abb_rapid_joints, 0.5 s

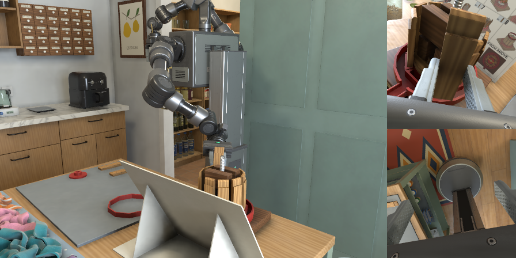R joints 149 -7 -131 100 -31 50 -158, 450 -11 522, 0 0 -100, 0 -100 0, 110. L joints -58 43 -78 97 23 -100 -145, -423 413 167, -64 71 -30, 72 69 7, 33. Torso joints 909. Base. Camera -1176 1288 563, 69 -69 -22, -71 -71 0
T_ROB_R: MoveAbsJ [148.9,-7.2,-130.6,99.7,-31.0,50.3,-157.8], vmax, fine, tool0;
T_ROB_R: g_MoveTo 110.0;
T_ROB_L: MoveAbsJ [-57.6,43.1,-77.5,97.1,22.9,-100.5,-144.6], vmax, fine, tool0;
T_ROB_L: g_MoveTo 33.0;
Set_torso [909.3];
Set_base [0.0,0.0,0.0];

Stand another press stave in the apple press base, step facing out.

T_ROB_L: MoveAbsJ [-60.9,39.8,-70.5,89.9,21.4,-97.0,-151.9], vmax, fine, tool0;
T_ROB_L: g_MoveTo 23.6;
